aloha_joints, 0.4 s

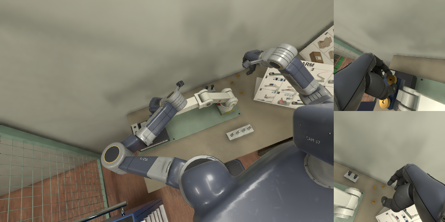R joints 48 51 -60 118 29 -105 42, 474 -216 364, 1 0 -100, 99 -17 1, 19, tips 14 23 124, 15 71 126, 7 43 74, -9 40 66, -22 39 59. L joints 51 75 -98 110 38 -97 103, 476 249 281, 0 0 -100, -71 -71 0, 10, tips 16 -28 124, 16 -64 125, 6 -43 72, -10 -41 64, -21 -39 57. Torso joints 708. Base. Camera 98 245 1065, 41 -3 -91, -34 -93 -13
[0.891, 1.318, -1.707, 1.913, 0.656, -1.689, 1.804, 0.11, 0.016, -0.028, 0.124, 0.016, -0.064, 0.125, 0.006, -0.043, 0.072, -0.010, -0.041, 0.064, -0.021, -0.039, 0.057, 0.837, 0.885, -1.039, 2.059, 0.498, -1.833, 0.734, 0.19, 0.014, 0.023, 0.124, 0.015, 0.071, 0.126, 0.007, 0.043, 0.074, -0.009, 0.040, 0.066, -0.022, 0.039, 0.059, 0.708, 0.000, 0.000, 0.000]

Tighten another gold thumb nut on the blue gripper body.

[1.152, 1.418, -1.796, 1.992, 0.739, -1.128, 1.188, 0.00, 0.016, -0.043, 0.120, 0.017, -0.051, 0.121, 0.006, -0.043, 0.069, -0.010, -0.041, 0.061, -0.020, -0.040, 0.054, 0.838, 0.884, -1.040, 2.058, 0.497, -1.832, 0.733, 0.19, 0.015, 0.023, 0.124, 0.015, 0.071, 0.126, 0.006, 0.043, 0.074, -0.009, 0.040, 0.065, -0.021, 0.039, 0.059, 0.708, 0.000, 0.000, 0.000]
